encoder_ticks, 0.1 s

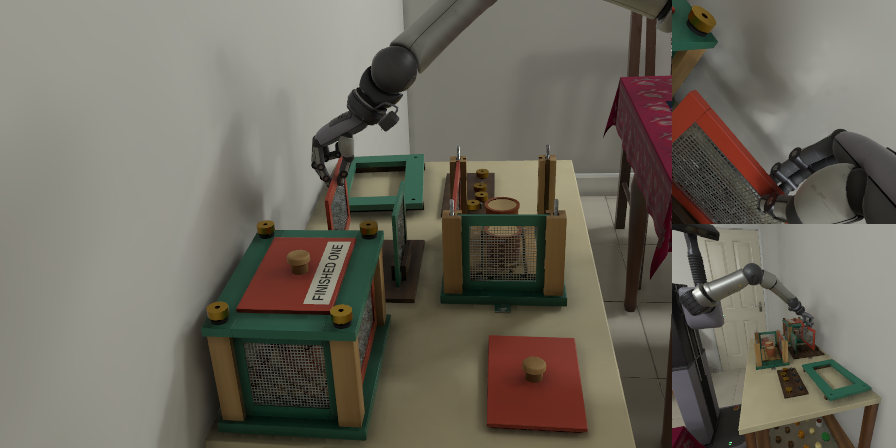R joints 117 8 35 73 -85 -31 67, 653 -21 171, 4 0 -100, 100 5 4, 2, tips 12 32 105, 20 46 106, 5 46 106, -8 34 50. Torso joints 780. Base. Camera 395 1116 661, 20 -87 -44, -98 -18 -9
3380,2134,2450,2878,1079,1695,2805,2,12,32,105,20,46,106,5,46,106,-8,34,50,780,0,0,2048

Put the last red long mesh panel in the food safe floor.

3439,2169,2515,2877,1151,1612,2701,0,13,40,103,19,41,104,5,43,104,-8,35,49,781,0,0,2048
